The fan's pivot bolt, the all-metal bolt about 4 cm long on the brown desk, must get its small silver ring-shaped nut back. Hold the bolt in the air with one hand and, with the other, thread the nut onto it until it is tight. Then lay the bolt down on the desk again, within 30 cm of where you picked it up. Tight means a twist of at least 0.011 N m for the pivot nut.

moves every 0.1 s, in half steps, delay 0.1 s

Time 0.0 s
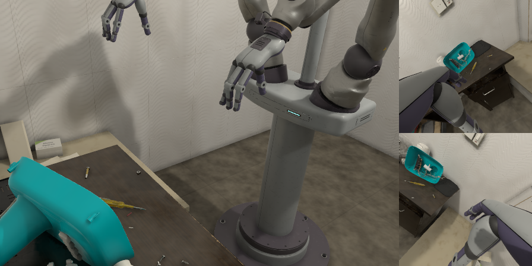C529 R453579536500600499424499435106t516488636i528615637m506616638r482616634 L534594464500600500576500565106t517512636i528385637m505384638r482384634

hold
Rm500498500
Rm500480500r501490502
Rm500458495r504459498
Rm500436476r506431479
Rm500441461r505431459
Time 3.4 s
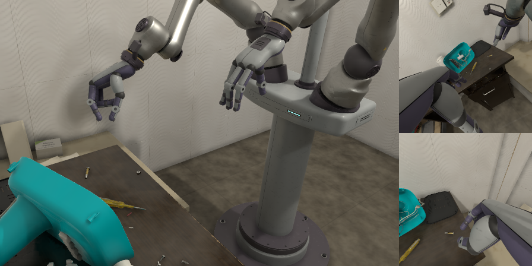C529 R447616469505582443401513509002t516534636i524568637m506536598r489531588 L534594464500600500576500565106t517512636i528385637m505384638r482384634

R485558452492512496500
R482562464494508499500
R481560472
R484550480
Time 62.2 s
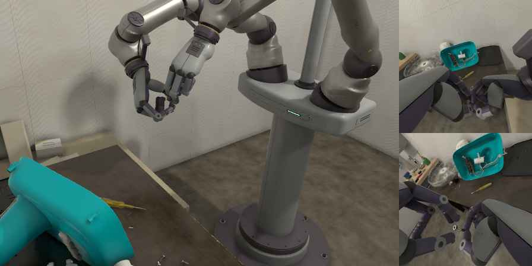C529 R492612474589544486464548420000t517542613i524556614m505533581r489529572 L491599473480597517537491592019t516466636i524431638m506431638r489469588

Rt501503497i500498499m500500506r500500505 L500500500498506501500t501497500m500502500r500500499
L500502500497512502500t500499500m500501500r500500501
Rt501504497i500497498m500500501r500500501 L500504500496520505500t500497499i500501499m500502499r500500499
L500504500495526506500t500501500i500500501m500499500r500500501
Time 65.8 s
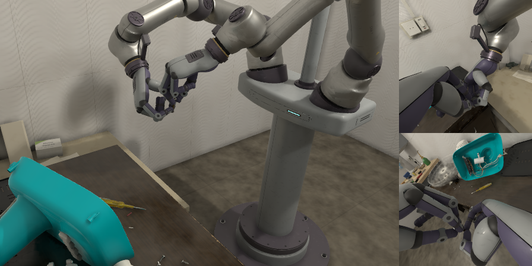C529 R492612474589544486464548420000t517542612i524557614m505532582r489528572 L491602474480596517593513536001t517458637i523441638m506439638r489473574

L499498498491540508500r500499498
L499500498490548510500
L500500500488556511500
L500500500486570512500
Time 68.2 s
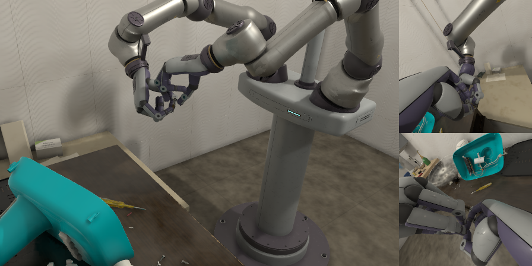C529 R492612474589544486464548420000t517542612i524557613m505532579r489528571 L491602474479596518596524483018t517466637i524432638m506432638r489471582

L504502499511436488500r500499504
L502500499504464492500r500500503
L497498499504476495500
L497498499505478497500r500500501
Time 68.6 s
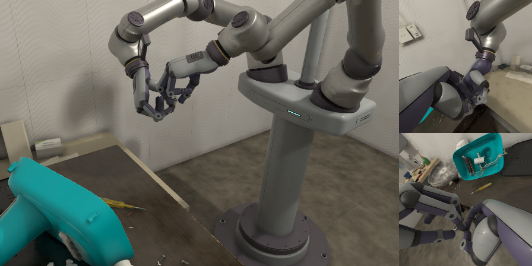C529 R493612474589544486464548420000t517542612i524557613m506532579r489528571 L491602474479596518595516526017t517465637i524432638m505432638r489470587

L500500500502482496500
hold
L501500502500498500500
hold
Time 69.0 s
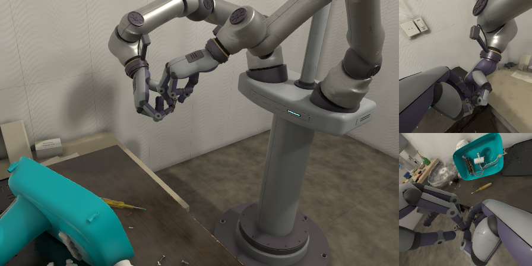C529 R492612474589544486464548420000t517542612i524556613m505532579r489528571 L491602474480596518592513536017t517465637i524432638m505432638r489470588

hold
hold
L499498498507462493500
L498496497515424487500
L498496501519412485500
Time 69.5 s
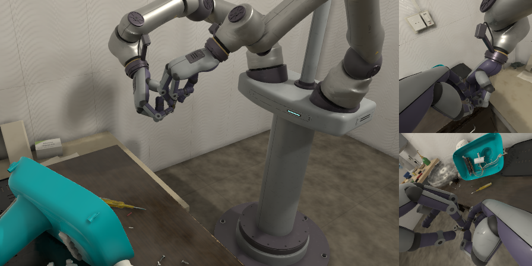C529 R493612474589544486464548420000t517542612i524556613m505532579r489528571 L491602474480596518584508553017t517465637i524432638m506432638r489470588

L499502498518418483500
L499502503514434485500
L502502503509452489500
L501500502504474495500
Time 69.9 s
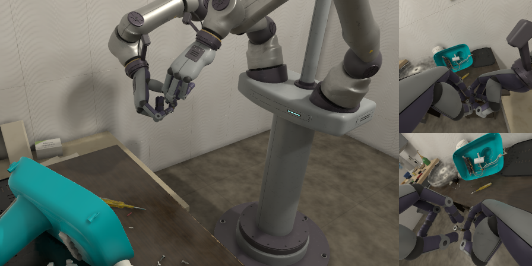C529 R493612474589544486464548420000t517542612i524556613m506532579r489528571 L491602473480596518545493589017t517465637i524432638m505432638r489470588

L499500503501490497500
L500500500
hold
Lt500498500i500503500m500502500
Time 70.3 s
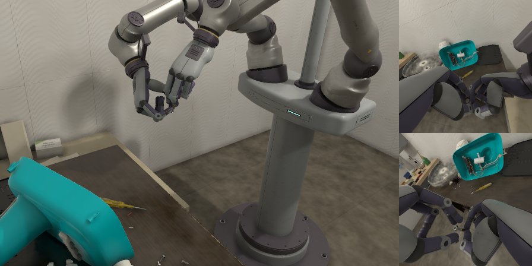C529 R492612474589544486464548420000t517542612i524556613m505532579r489528571 L491602474480596518537491592017t517465637i524432638m506432638r489470588

Rt502507495i500496499r500499499 Lt500494500i499506500m500505500
L498498501m500505500
Lt500495500i499506500m500505500
Lt500495500i499506500m500505500
L500502500498502501500t500495500i499506500m500505500
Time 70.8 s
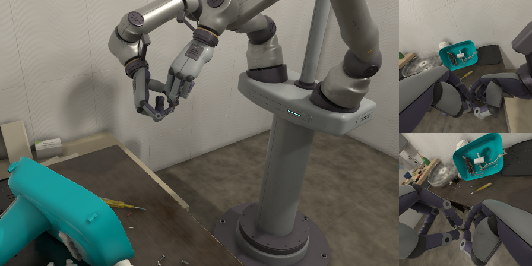C529 R492612474589544486464548420000t517542613i524557614m506532579r489528570 L491601474480596517538491592006t517460637i523438638m505437638r489470588

L500502500498508501500t500498499i500502499m500501499
L500500500496526505500t500494497i500503498m500502498r500500498
L499500498490550510500t501492497i500503498m500502498r500502495
L501498497483576514500i500504499m500504499
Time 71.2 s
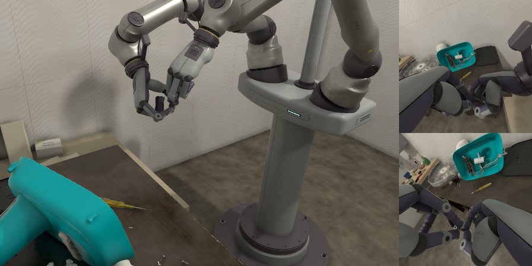C529 R492612474589544486464548420000t517542613i524557614m506532579r489527570 L490601474480596517546493589002t517459637i523441638m505439638r489470588

L500500500480594516500i500504499m500504499r500501495
L504500502485578513500r500501495
L504500502494544509500t500493498i500505498r500501495
L500498500497524507500r500501495
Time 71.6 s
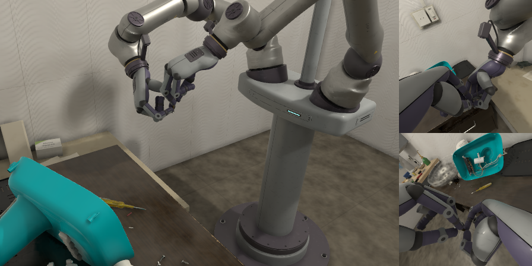C529 R492612474589544486464548420000t517542613i524557614m506532579r489527570 L491602474481597516587509549001t517457637i523441638m506440638r489471581

L499500498496518505500r500501495
L494494499495518506500
L496498498496518505500i500504499r500500497
L502502499497520502500
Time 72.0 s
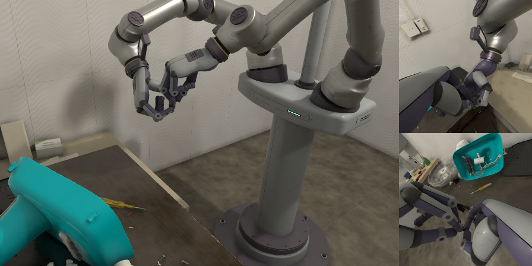C529 R492612474589544486464548420000t518542613i524557614m506532579r489527570 L491601474479596517593514534001t516458637i523441638m505440638r489473575

L503502501498520501500
L502500499498518501500r500499498
L500500500497518502500
L500500500497520502500
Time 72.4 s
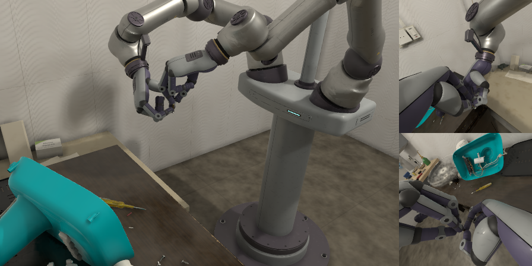C529 R492612474589544486464548420000t517542613i524557614m506532579r489527570 L491602474480596517596517521001t516458637i523441638m506440638r489472573

L500500500493528504500
L497500499488558511500
L498498501482588517500
Ri499495497 L502502499480600516500
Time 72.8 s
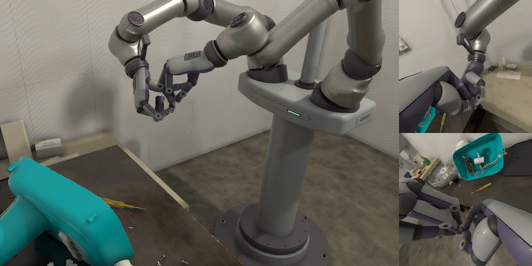C529 R492612474589544486464548420000t517542613i524557615m505532579r489527570 L491601474480597516597521494001t516458637i523441638m506440638r489472572

L502500499480594516500
L502502499485576513500
L500502500491552508500
L500502500496528505500
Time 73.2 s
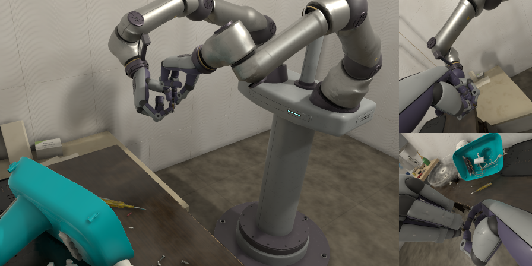C529 R492612474589544486464548420000t517542613i524557614m505532579r489527570 L491602474480597516569525432001t516458637i523441638m505440638r489472572

hold
hold
hold
hold
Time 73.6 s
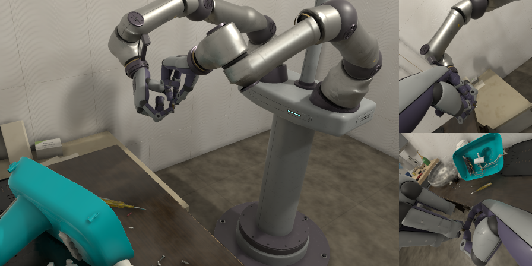C529 R492612474589544486464548420000t517542613i524557614m505532579r489527570 L491602474480597517560526424000t516458637i523441638m505440638r489472572

Lt501496499i500503499m500502499
L498500501500498500500t500499500i500501500m500501500
L498500501502496499500t500501500i500499500m500499500
L500500500502492499500t500501500i500498500m500498500
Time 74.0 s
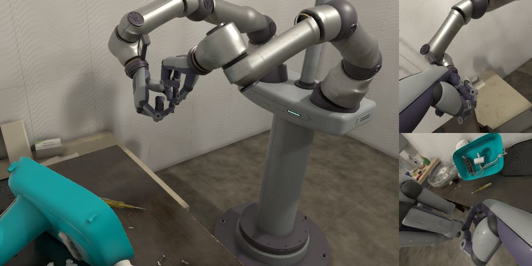C529 R492612474589544486464548420000t517542613i524557614m505532579r489527570 L491602474480596517560526424001t517458637i523441638m506440638r489472572

L500500500505476497500t500502500i500497500m500497500
L500498500509456492500t500502500i500497500m500497500
L498498501514434488500t500506500i501492500m500494500r500500504
L497498499519414485500t500507499r500499509
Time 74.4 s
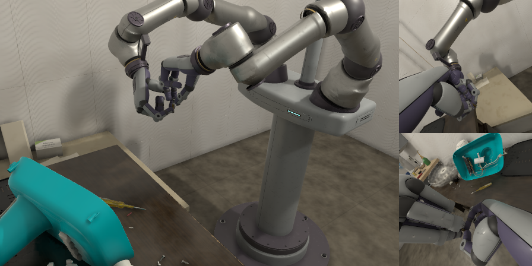C529 R492612474589544486464548420000t517542613i524557614m506532579r489527570 L491602474480597517574526438007t516461637i523438639m506437638r489472572

L499498498520404484500r500499512
L500500500519408485500t500501500r500498510
L503500501512434489500t500499500i500500499r500498507
L502500499507462493500t500498500r500499504
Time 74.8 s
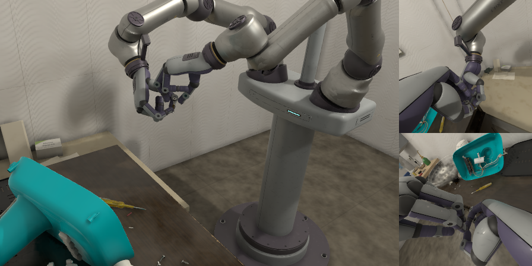C529 R493612474589544486464548420000t517542613i524557614m505532579r489527570 L490602474480596518598520500019t516467637i524431638m505432638r489471584

L502500499504474495500
L500498500502478496500
L497496499503478498500r500500501
L494498499503478498500
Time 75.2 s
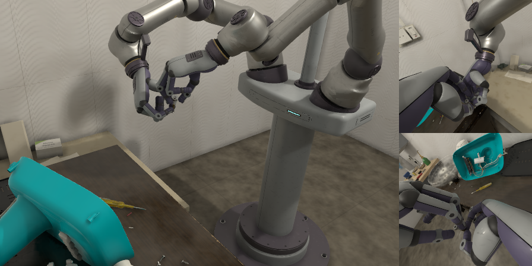C529 R493612474589544486464548420000t517542613i524557614m506532579r489527570 L491602474480596517596516524017t516466637i524432638m505432638r489470588

L499502503505478497500
L503502501505478494500
L503500501504478495500
L500500500507468493500
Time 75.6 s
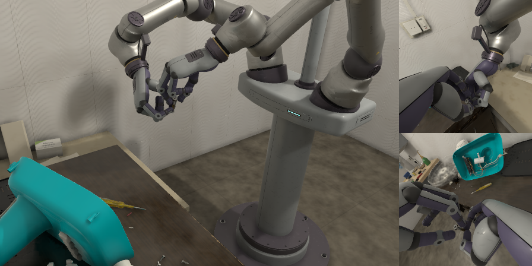C529 R492612474589544486464548420000t517542613i524557614m505532579r489527570 L491602474479596517591512540017t516466637i524431638m505432638r489470588

L498500497515434487500
L497500499519408482500
L499500503518412483500
L501502504513432487500
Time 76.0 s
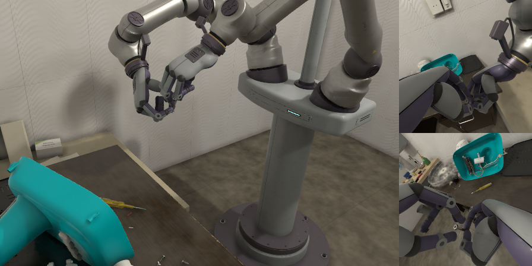C529 R492612474589544486464548420000t517542613i524557614m505532579r489527570 L490601473479596518565500576017t516466637i524431638m506432638r489470588

L501500502507464493500
hold
L499500498499498498500
hold
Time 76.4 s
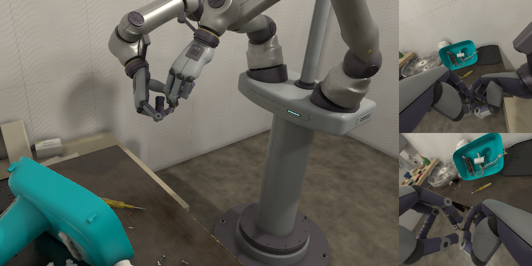C529 R493612474589544486464548420000t517542613i524557614m506532579r489527570 L491602474480596518538491592017t516466637i524431638m506432638r489470588

hold
Lt500497500i500503500m500505499
Lt500496500i500504500m500506499
Lt500496500
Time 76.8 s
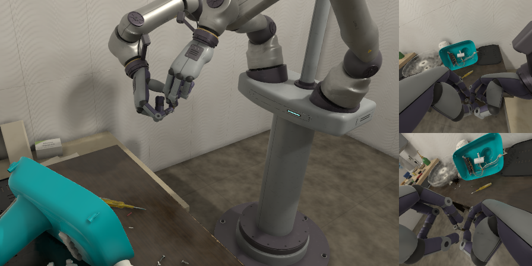C529 R492612474589544486464548420000t517542613i524557614m505532579r489527570 L491602474480596518537491592016t516465637i524432638m506433638r489470588

Lt500496500i500504500m500504500
Lt500496500i500504500m500504500
Lt500496500i500504500m500504500
Lt500496500i500504500m500505500
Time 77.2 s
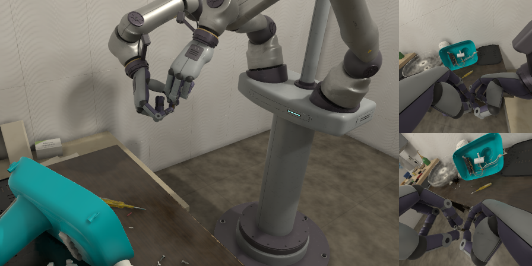C529 R492612474589544486464548420000t517542613i524557614m505532579r489527570 L491602474480596517537491592005t516460637i523437638m506439638r489470588

Lt500499500i500499500m500499500
Lt500496498i500501499m500501499r500500498
Lt501494498i500502499r500502495
Lm500503498
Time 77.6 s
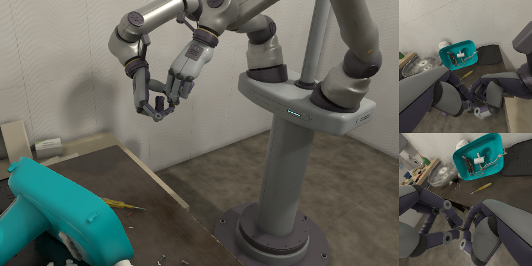C529 R492612474589544486464548420000t517542613i524557614m506532579r489527570 L491602474480596517537491592003t516459637i523438638m506441638r489470588

Li500504499m500504499r500501495
L500500500498502501500r500501495
L500500500498504501500t500497499i500503499m500502500r500501495
L499498498498512504500m500501499r500501495
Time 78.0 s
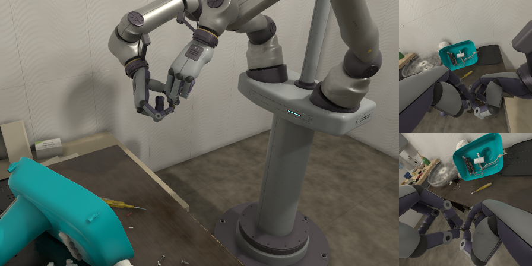C529 R492612474589544486464548420000t517542613i524557614m506532579r489527570 L491602474480596517538492592001t517458636i523439638m506442637r489471581

L499498498493536507500r500500497
L500500500488560511500r500499498
L500500500481586515500
L501500502481590515500t500495498r500500499
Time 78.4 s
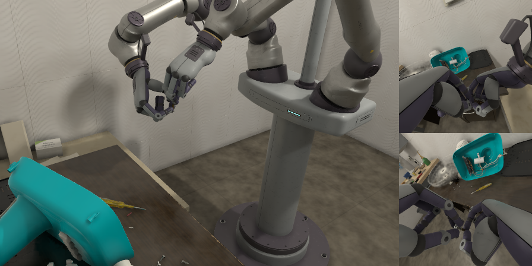C529 R492612474589544486464548420000t517542613i524557614m505532579r489527570 L490602474480596517560498580001t517458637i523439638m506442637r489472577

L504500502488564511500t500494498i500503499m500502499r500500498
L501498502493534507500r500500497
L502498499496522505500t499495499r500500497
L496496498497520507500
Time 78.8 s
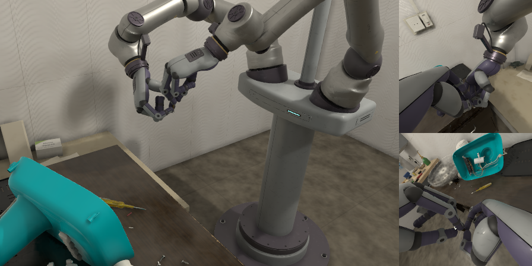C529 R492612474589544486464548420000t517542613i524557614m505532579r489527570 L491602474480597516590511543001t517458636i523439638m505442637r489472575

L496496498496520505500
L500500500497520502500
L503502501497520502500
L502502499498520501500
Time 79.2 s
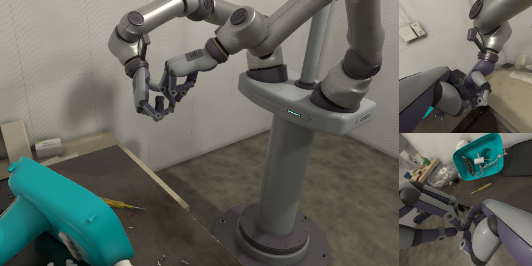C529 R492612474589544486464548420000t517542613i524557614m506532579r489527570 L491601474479596516595516528001t516458637i523439637m505442637r489472573

L500500500497520502500
L500500500497520502500
L498498501495528506500
L499500498488558511500
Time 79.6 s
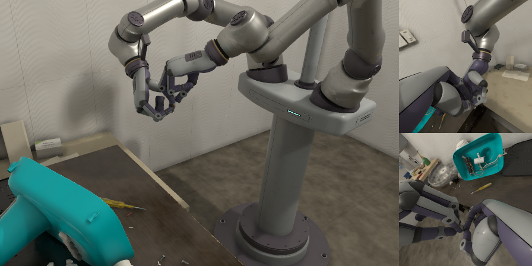C529 R492612474589544486464548420000t517542613i524557614m505532579r489527570 L491602474480597517598518513001t516458637i523439637m506442637r489472573

L498498501481588515500
L500500500480598516500
L503502501481596518500
L503502501485578513500
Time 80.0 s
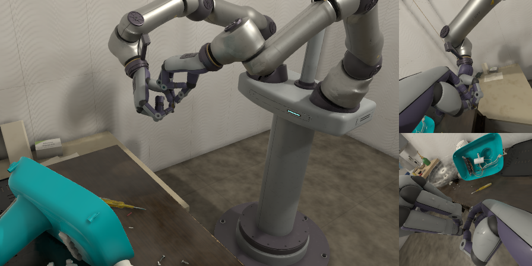C529 R492612474589544486463548420000t517542612i524557614m506532579r489527570 L491601474480597516587525458001t516458637i523439637m505442637r489472573

L503500501491552508500
L500500500495528503500
hold
hold
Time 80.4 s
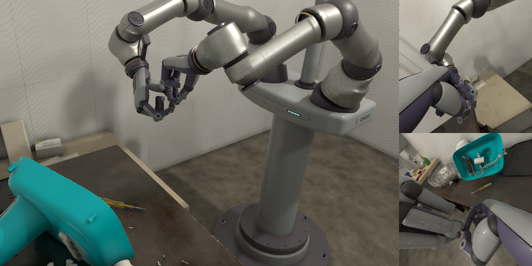C529 R493612474589544486464548420000t517542612i524557614m506532579r489527570 L492602474480597516560525424001t516458637i523439637m505442637r489472573

hold
hold
Lt501495498r500500499
L500500500503498501500t500498500i500501500m500501500
L500500500502496499500t500501500i500499500m500499500r500500501
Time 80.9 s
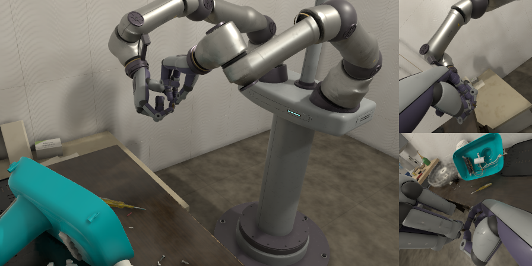C529 R492612474589544486464548420000t517542612i524557614m506532579r489527570 L491602474480597516560525424001t516458636i523439637m505442637r489472572

L500500500502490499500r500500501
L499500503505474497500t500502500i500498500m500498500
L498498501510452493500t500502500i500497500m500497500
L497498499515426487500t500504500i500496500m500495500
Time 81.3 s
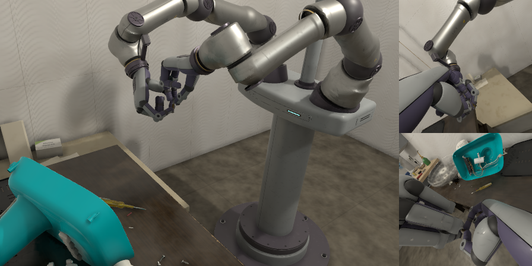C529 R492612474589544486464548420000t517542612i524557614m505532579r489527570 L491602474480596517571526434005t516460637i523437638m505440637r489472573

L497498499522404483500t500505500i500496500m500493500r500499507
L500498500524394481500t501505499i500497500m500494500r500499510
L502500499521396481500t501502499i500498500r500498511
L503502498513430487500t501500500r500499508
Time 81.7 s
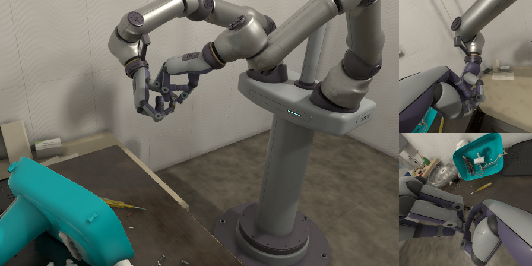C529 R492612474589544486464548420000t517542613i524557614m505532579r489527570 L491601474480596518598520500016t516466637i524433638m506433637r489471581

L502500499505464494500i500499500r500499505
L500498500502480496500
L498500501501484497500r500499502
L497496502503486498500
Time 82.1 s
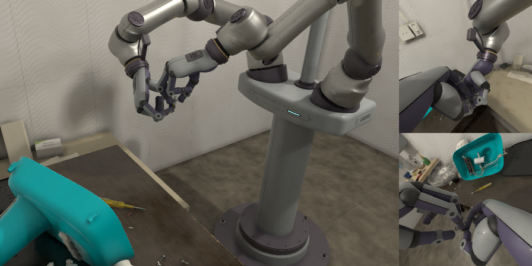C529 R493612474589544486464548420000t517542613i524557614m505532579r489527570 L491602474480596517595514529017t517465637i524432638m506432637r489470587

L496494505504486499500
L500500500503486498500
L502504496502488496500
L502502496502492499500
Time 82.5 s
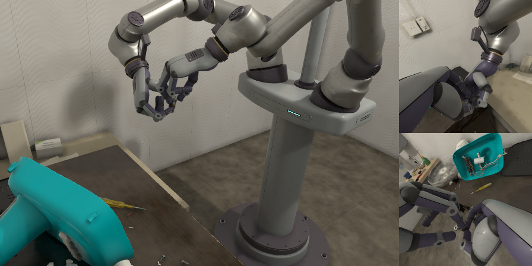C529 R492612474589544486464548420000t517542613i524557614m505532579r489527570 L491602474479596518591513539017t517465637i524432638m506432637r489469588

L500500500502496499500
hold
hold
L500500500500496500500
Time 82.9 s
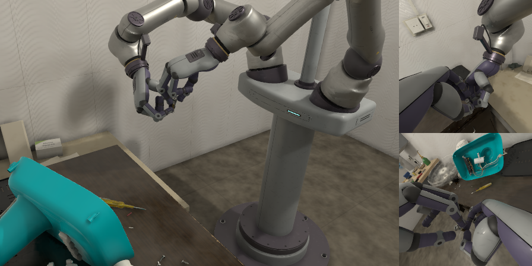C529 R492612474589544486464548420000t517542613i524557614m505532579r489527570 L491602474479596518590512542017t517465637i524432638m505432637r489469588

L497498499505472497500
L496498501510446490500
L498502501516428484500
L501504502516418482500
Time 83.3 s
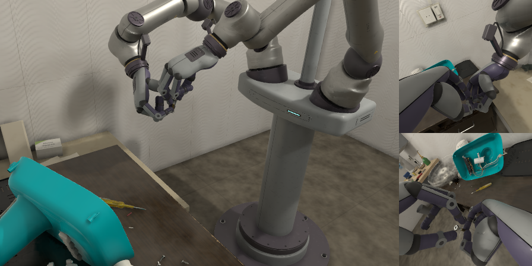C529 R492612474589544486464548420000t517542613i524557614m505532579r489527570 L490601474478596518576505565017t517465637i524432638m506432637r489469588

L501502502514428485500
L501502502509448489500
L500500500505472494500
hold
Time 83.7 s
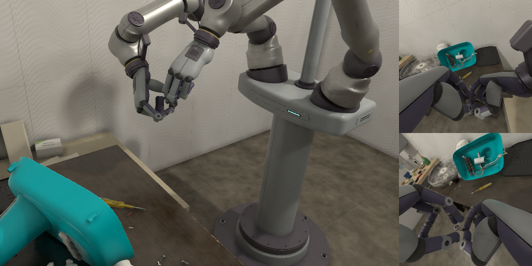C529 R492612474589544486464548420000t517542613i524557614m505532579r489527570 L490602474479596517539492592017t517465637i524432638m505432637r489469588

L500500500499498498500
hold
L500500500
Lt500497500i500502500m500502500
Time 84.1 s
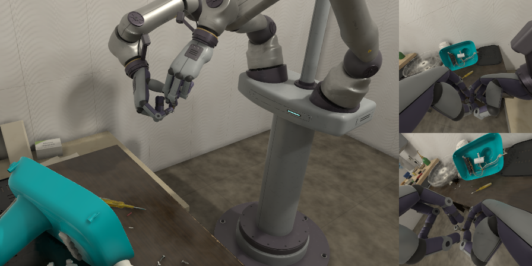C529 R492612474589544486464548420000t517542613i524557614m505532579r489527570 L490602474480596517537492593017t517465637i524432638m505432637r489469588

L500500500t500495500i500504500m500504500
L498500501i500504500
Lt500495500i500504500m500504500
L500500500500502500500t500496500i500504500m500504500
L500500500498504501500t499496500i500504500m500504500
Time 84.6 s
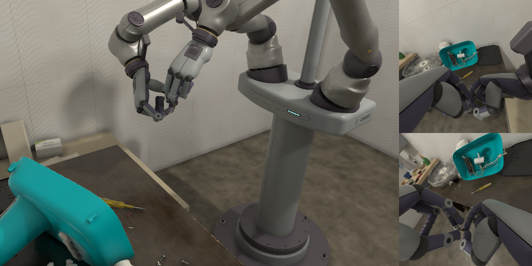C529 R492612474589544486464548420000t517542613i524557614m506532579r489527570 L490602474480596517537492593008t517460637i524436638m506436637r489469588

L500500500499508503500t499500500i500504500m500504500
L499500498495530506500i500505500m500499500
L501500497488554511500t500498499i500502500m500501500
L500498500483576514500t501492498m500502499r500501498
